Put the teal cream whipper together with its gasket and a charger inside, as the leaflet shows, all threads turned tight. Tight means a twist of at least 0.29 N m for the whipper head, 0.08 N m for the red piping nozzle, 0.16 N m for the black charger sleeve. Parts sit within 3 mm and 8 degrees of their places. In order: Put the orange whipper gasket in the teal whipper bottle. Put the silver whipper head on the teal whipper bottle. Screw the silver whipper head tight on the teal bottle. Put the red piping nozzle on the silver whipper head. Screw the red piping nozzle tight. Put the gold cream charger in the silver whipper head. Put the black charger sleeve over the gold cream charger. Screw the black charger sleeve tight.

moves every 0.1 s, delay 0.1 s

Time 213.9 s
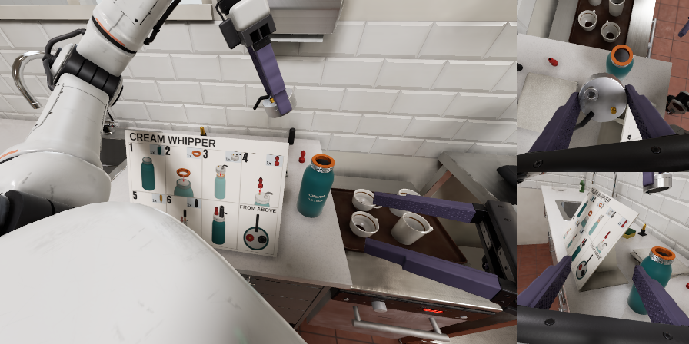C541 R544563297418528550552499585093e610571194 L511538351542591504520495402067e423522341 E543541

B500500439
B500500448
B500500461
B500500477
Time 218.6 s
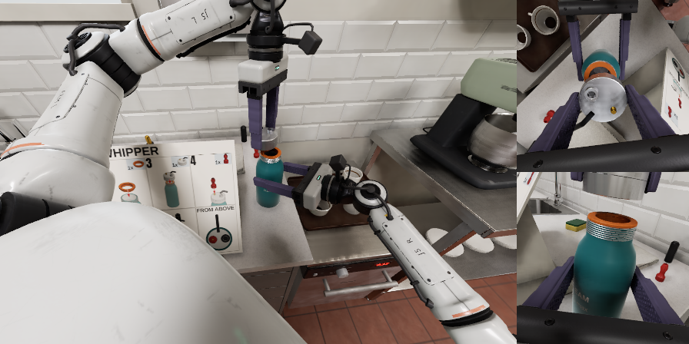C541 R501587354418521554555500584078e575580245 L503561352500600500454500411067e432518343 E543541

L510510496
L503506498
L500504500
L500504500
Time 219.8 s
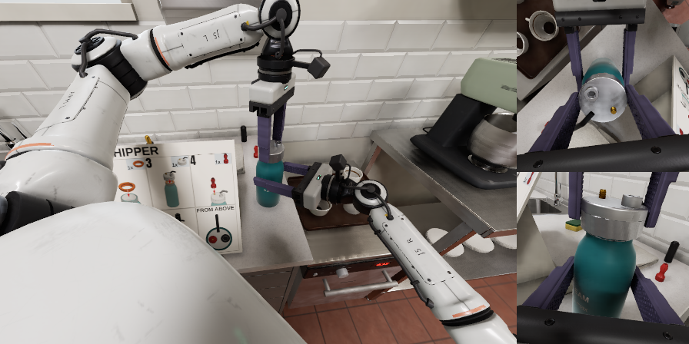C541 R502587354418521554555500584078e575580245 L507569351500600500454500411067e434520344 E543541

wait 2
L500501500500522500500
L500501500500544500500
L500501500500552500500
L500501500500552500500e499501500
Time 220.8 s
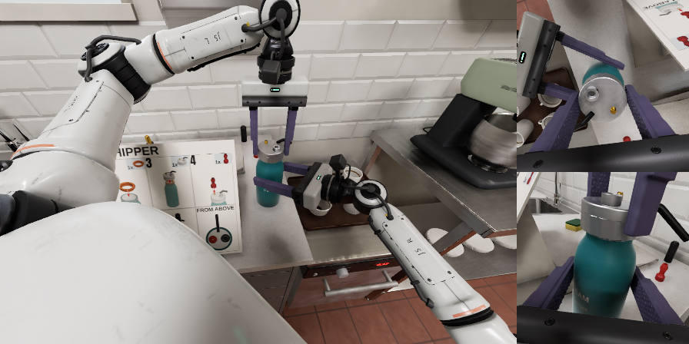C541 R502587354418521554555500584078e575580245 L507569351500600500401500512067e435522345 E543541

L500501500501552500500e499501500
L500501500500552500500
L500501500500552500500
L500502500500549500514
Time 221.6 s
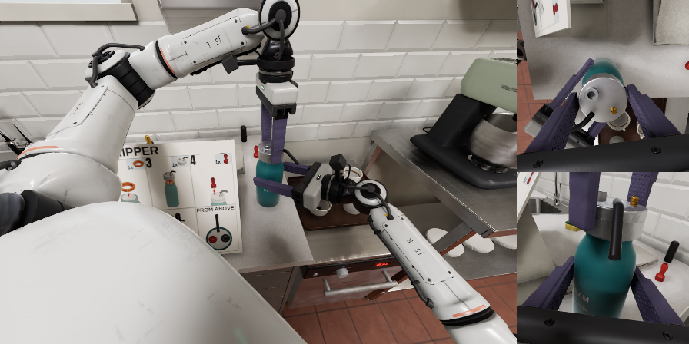C541 R502587354418521554555500584078e575580245 L507569350500600500477500597081e435525346 E543541

hold
hold
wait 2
L500485500
L500473500500496500500
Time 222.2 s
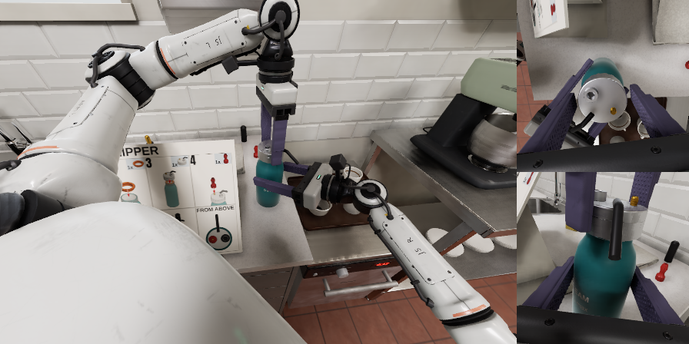C541 R502587354418521554555500584078e575580245 L507569351500600500477500597081e435525346 E543541

L501478499500475500500e503487498
L500491499500453500500e499484496
L500498500500443500500e495485495
L500500500500442500500
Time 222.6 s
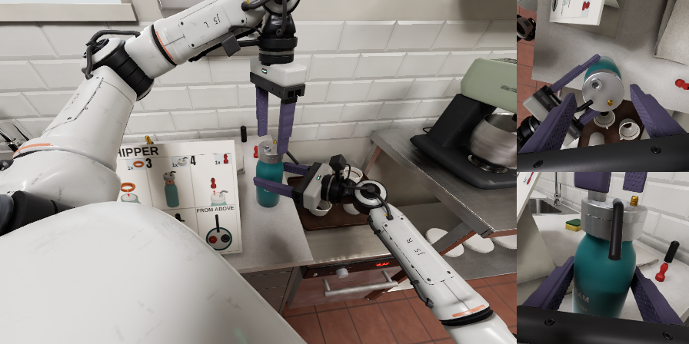C541 R502587354418521554555500584078e575580245 L507561351500600500443500583081e436519345 E543541

L500500500500441500500
L500500500500441499500
L500500500500441499500e498495498
L500500500500441500500
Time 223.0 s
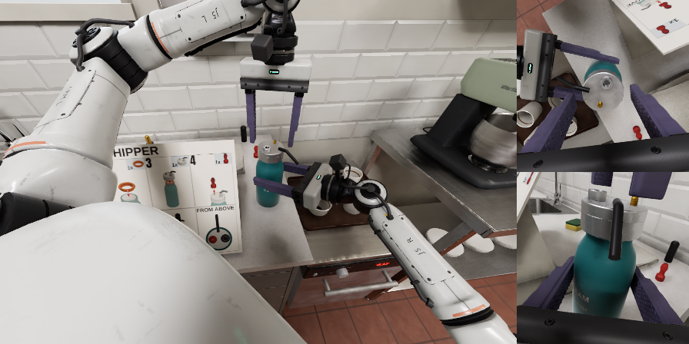C541 R502587354418521553555500584078e575580245 L507561351500600500400500508081e435517344 E543541

L500500500500441500500
L500500500499442499500e498495498
L500500500499442499500
L500500500500441500500
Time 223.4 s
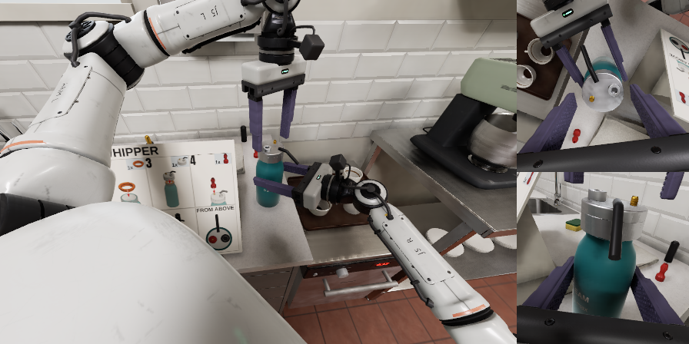C541 R502587354418521553555500584078e575580245 L507561351500600500431500428081e435514343 E543541

L500500500500441500500e499493497
L500500500500441500500
L500500500500441500500
L500500500500441500500e499493497
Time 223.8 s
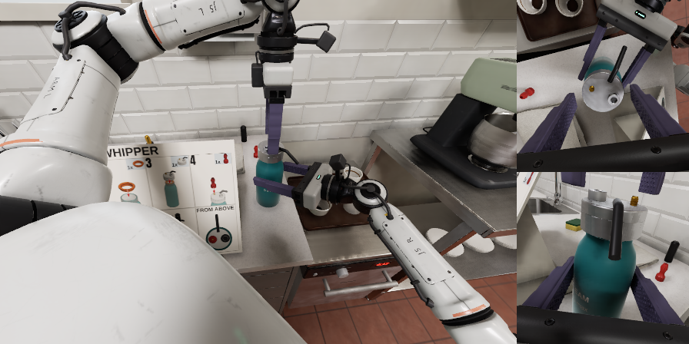C541 R502587354418521554555500584078e575580245 L507561351500600500513500401081e434512342 E543541

L500500500500442500500
L500499500500442500500
L501500500500441500500
L501500500500441500500e498492496
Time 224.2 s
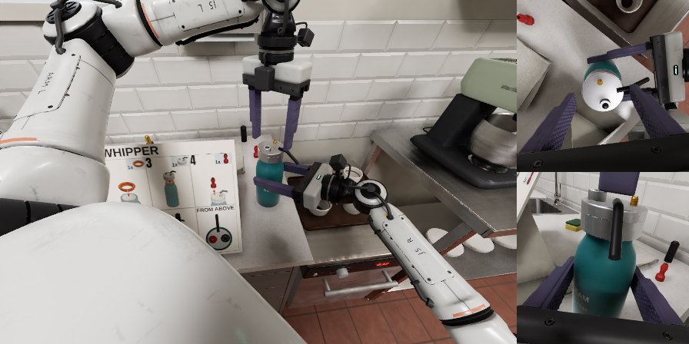C541 R502587354418521554555500584078e575580245 L507561351500600500585500448081e434509341 E543541

L500500500500441500500
L500500500500441500500
L500500500500442500500
L500502500500442500500e498492496
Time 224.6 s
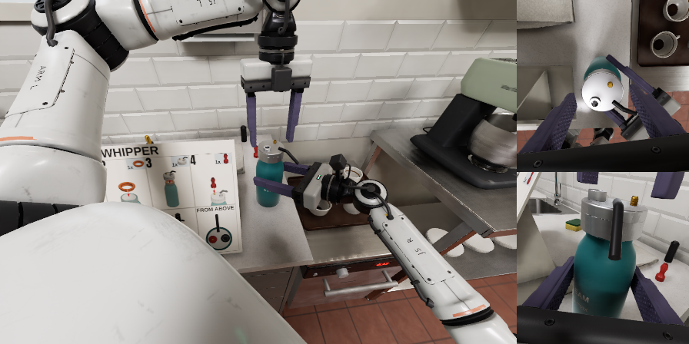C541 R502587354418521554555500584078e575580245 L507561351500600500594500534081e434506339 E543541

L500512500500441500500
L500521500500445500477
L500519500500464500500
L500512500500484500500
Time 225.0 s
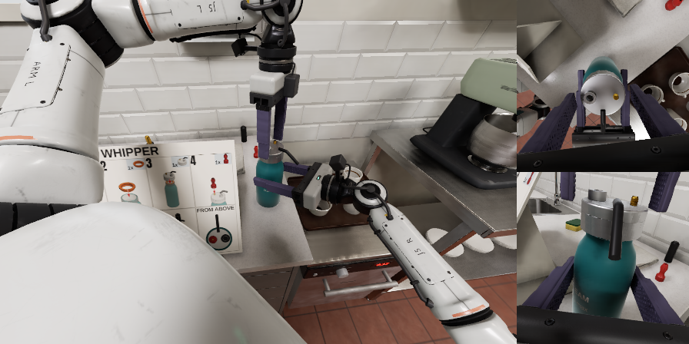C541 R502587354418521554555500584078e575580245 L507566351500600500535500594081e433505339 E543541

hold
hold
L500501500
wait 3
L500501500500525500500
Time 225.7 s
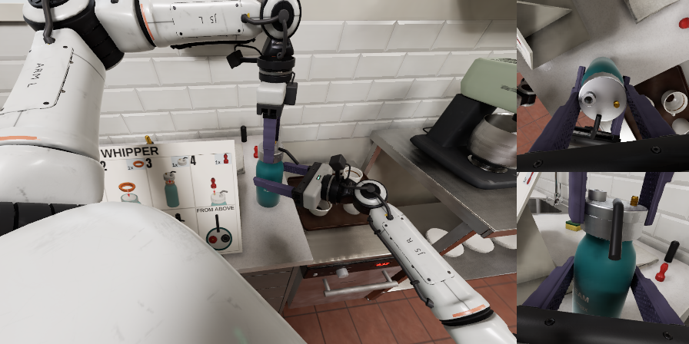C541 R502587354418521554555500584078e575580245 L507569351500600500522500598068e433506339 E543541

L500501500500550500500e500504502
L500501500500558500500
L500501500500558500500
L500501501500558500500
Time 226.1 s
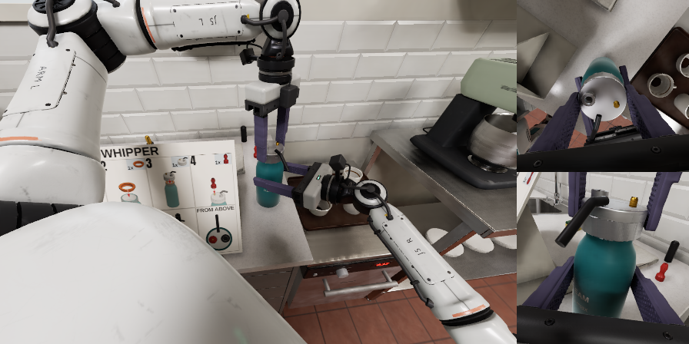C541 R502588354418521554555500584078e575580245 L507569351500600500572500569068e432508340 E543541

L500501501500559500500e500505502
L500501501501559500500
L500501501501559500500
L500501501500559500500
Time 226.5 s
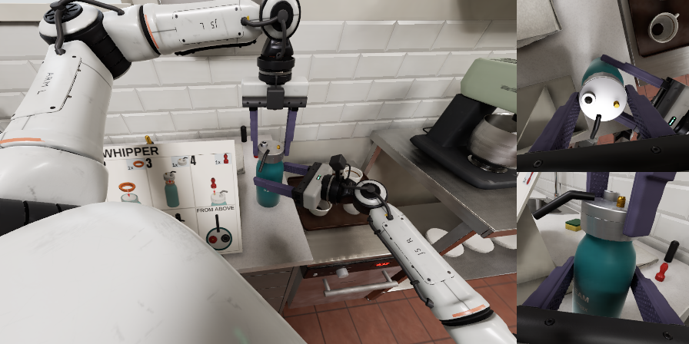C541 R502587354418521554555500584078e575580245 L507569350500600500599500488068e433510341 E543541

L500501501500558500500e501505502
L501501500501558500500
L501501500501559500500
L501501501500559500500e499503501
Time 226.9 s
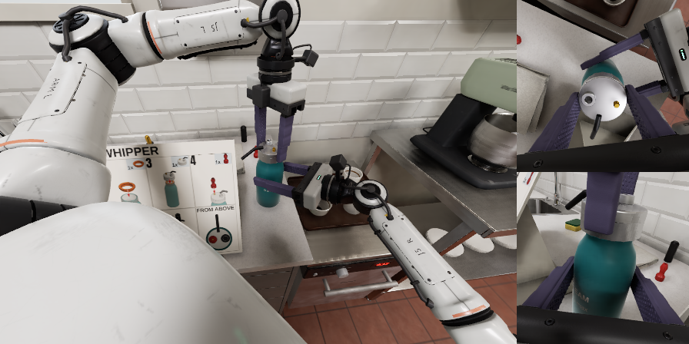C541 R502587354418521554555500584078e575580245 L507569350500600500553500415068e433513342 E543541

L501501501500559500500
L501501500500559500500
L501501500500559499500
L501501500500558499500e499504501
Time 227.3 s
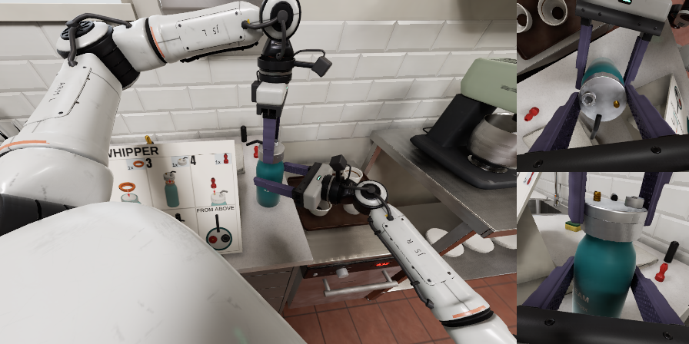C541 R502587354418521554555500584078e575581245 L507569351499600500468500405068e433515343 E543541

L501501500500558499500
L501501500501559500500
L501501500500559500500
L501501500500559499500e500504501
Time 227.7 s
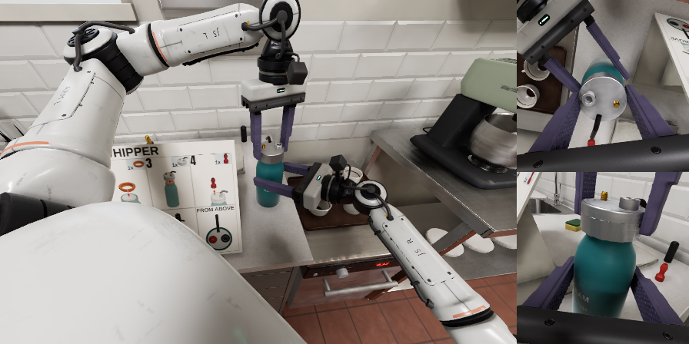C541 R502587354418521554555500584078e575580245 L507569351499600500406499465068e434517344 E543541

L500501500500559499500
L500501499500559499500
L500501499500559500500e500503501
L500501500500559500500
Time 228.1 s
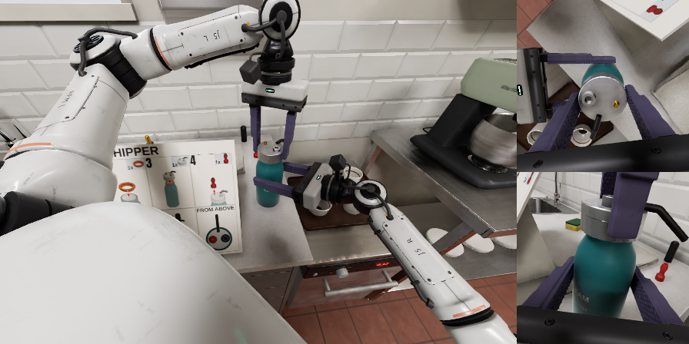C541 R501587354418521554555500584078e575580245 L507569351500600500414500551068e434520344 E543541

L500501500500555500514
L500501500500536500500
L500501500500517500500
hold
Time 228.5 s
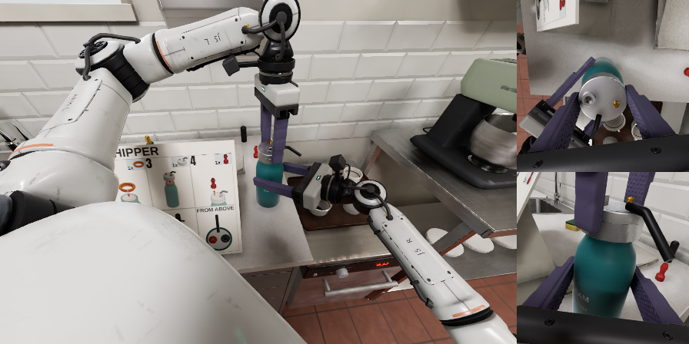C541 R502588354418521554555500584078e575580245 L507569351500600500472500596074e434521345 E543541

hold
hold
hold
hold
L500484500500476500500e500489497
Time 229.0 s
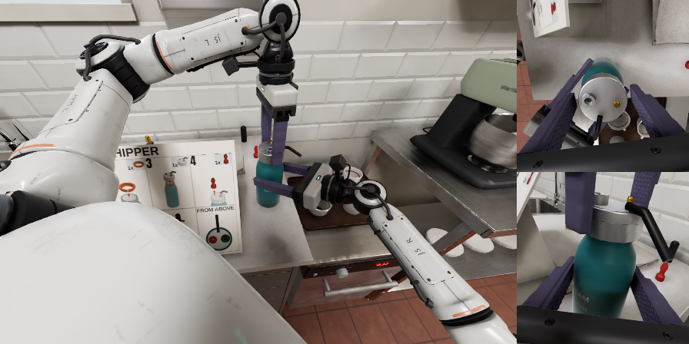C541 R502588354418521554555500584078e575580245 L507570351500600500477500597082e434521345 E543541

L500471500500451500500
L500478499500442500500
L500493500500441500500
L500500501500441500500e498494498
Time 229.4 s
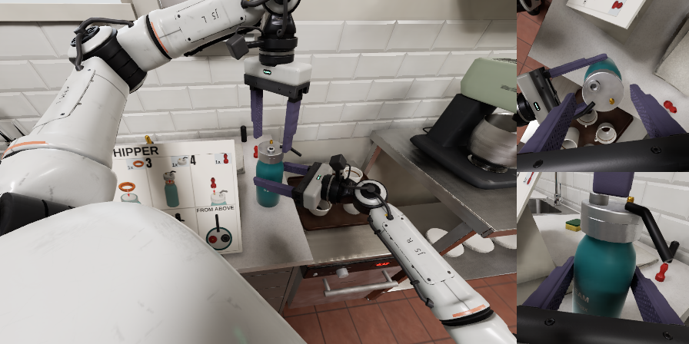C541 R502587354418521554555500584078e575580245 L507561351500600500420499560082e435516344 E543541

L500501500500441499500
L500500499500441499500
L500500500499441499500e498494497
L500500500499441500500
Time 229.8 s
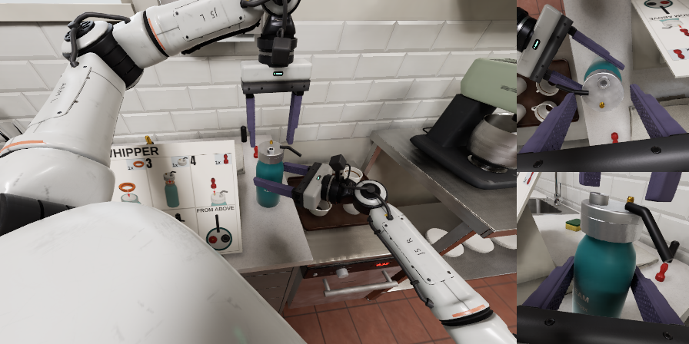C541 R502588354418521554555500584078e575580245 L507561351500600500403500475082e435515343 E543541

L500500500500441500500
L501500500500442500500
L500500500500442500500e498493497
L500500500500441499500
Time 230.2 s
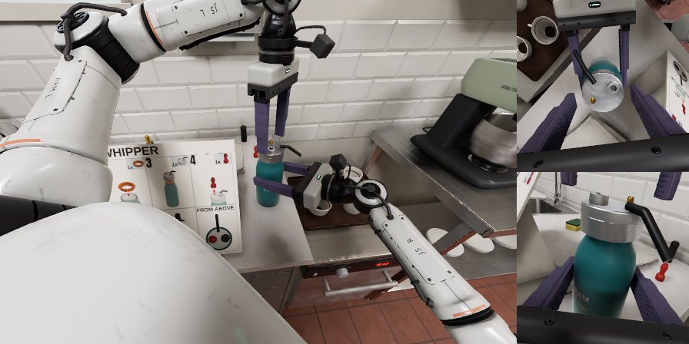C541 R502587354418521554555500584078e575580245 L507561351500600500458500409082e434512342 E543541

L500500500500441499500
L500500500500441500500e499493497
L500500500500441500500
L500500500500441500500
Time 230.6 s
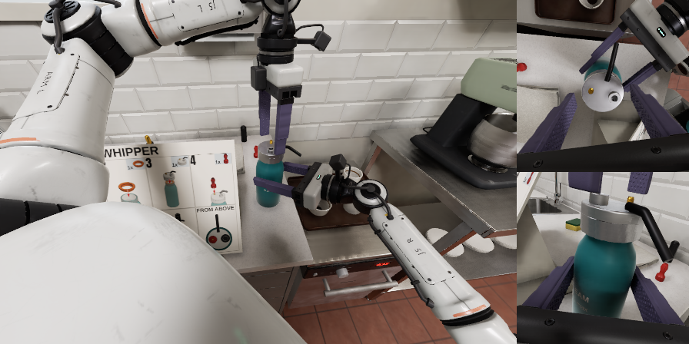C541 R502587353418521554555500584078e575580245 L507561351500600500545500411082e434509341 E543541

L500500500500442500500e499493497
L501500500500442500500
L500500500500441500500
L500500500500441500500e499493496
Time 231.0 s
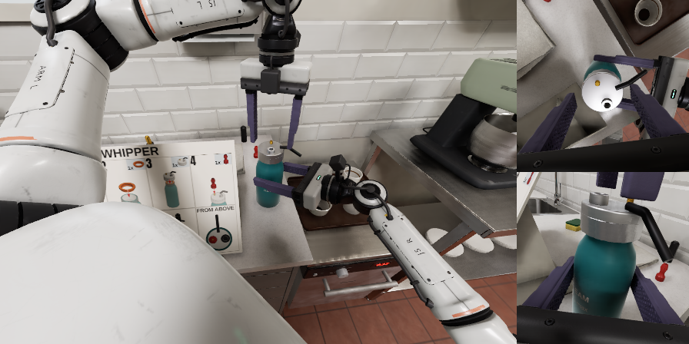C541 R502588354418521554555500584078e575580245 L507562351500600500598500478082e433507340 E543541

L500500500500441500500
L500500500500441500500
L500502500500441499500e499492495
L500512500500442500500
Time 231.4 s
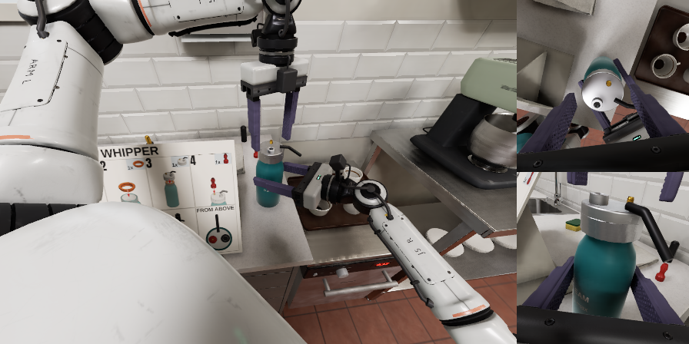C541 R502587354418521554555500584078e575580245 L507561351500600500578500563082e433504338 E543541

L500520500500445500476
L500519500500464500500
L500512500500485500500
L500506500
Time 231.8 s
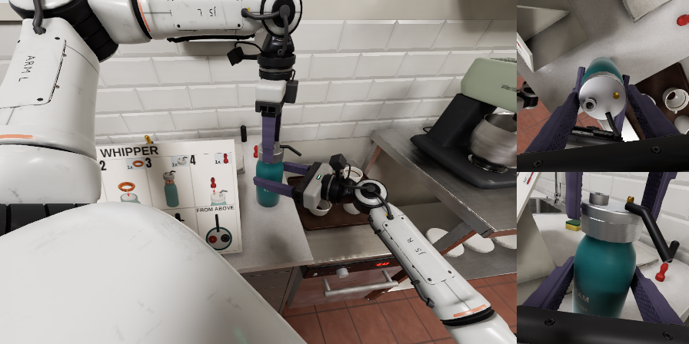C541 R502587353418521553555500584078e575580245 L507568351500600501523500597067e433503337 E543541

L500505500499499500500
hold
hold
hold
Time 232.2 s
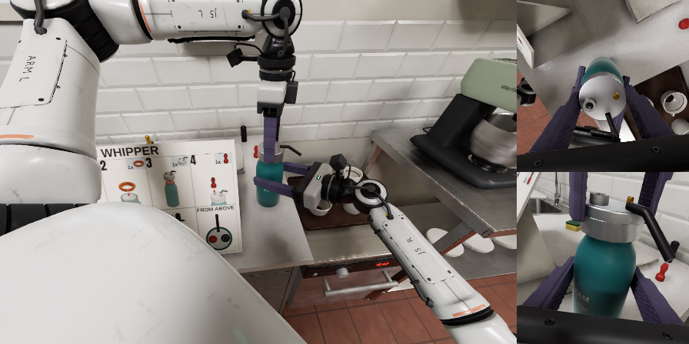C541 R502587354418521553555500584078e575580245 L507568351500600500521500598067e433503338 E543541

hold
L500505500500525500500e498502501
L500505500500550500500
L500505500500559500500
L500505501500560500500
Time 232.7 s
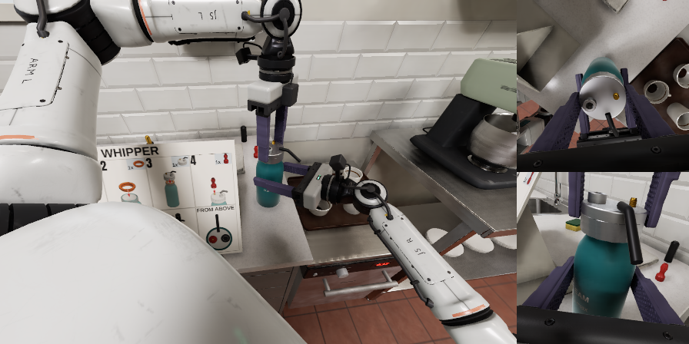C541 R502587354418521554555500584078e575580245 L507568351500600500563500578067e433504338 E543541

L500505501500560500500e500508504
L500505501500560500500e499507503
L500505501500560500500e500507503
L500505501500560500500
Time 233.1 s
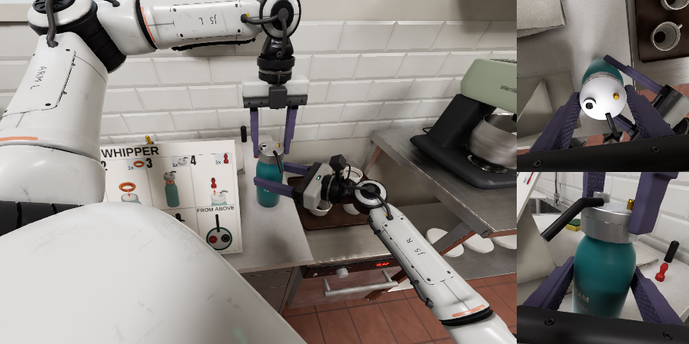C541 R502587354418521554555500584078e575580245 L507568351500600500600500500067e433507340 E543541

L500505501501560500500
L500505501501560500500
L501505501500560500500e500507503
L501505501500560500500e500505502
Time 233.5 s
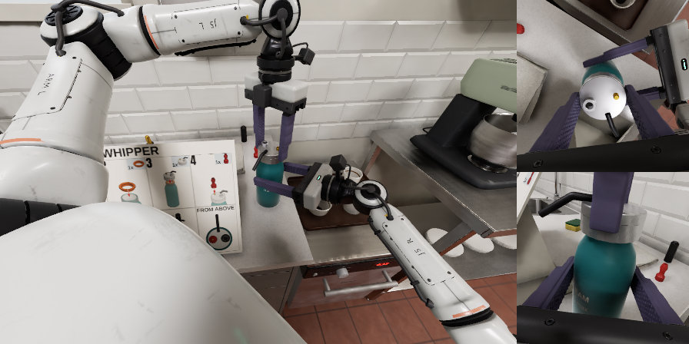C541 R502587354418521554555500584078e575580245 L507568351500600500563500422067e432511341 E543541

L501505501500560500500e500506502
L501505501500560500500e500508503
L501505501500560500500e500507503
L501505500501560500500e499506502
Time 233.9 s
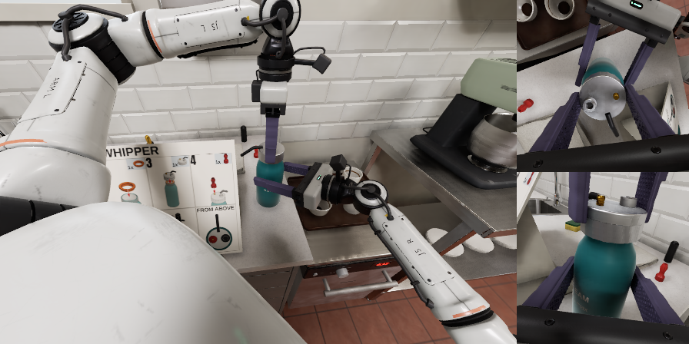C541 R502587354418521554555500584078e575581245 L507568351500600500480499402067e433512342 E543541

L501505500501560500500e499507502
L501505500500560500500e500507502
L501505501500560499500e499507502
L501505500500561499500e499507502
